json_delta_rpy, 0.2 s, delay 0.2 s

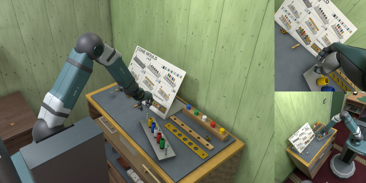R 182 -536 978, 6 -1 -100, 11 -99 2, 28, tips 15 25 124, 24 69 126, 7 68 125. Base. Camera -685 149 1918, 64 -47 -60, -60 -80 -1

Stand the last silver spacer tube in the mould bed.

{"arm": {"position": {"x": 46.8, "y": 4.5, "z": -3.6}, "rotation": {"roll": 0.2, "pitch": 0.7, "yaw": 5.4}}}
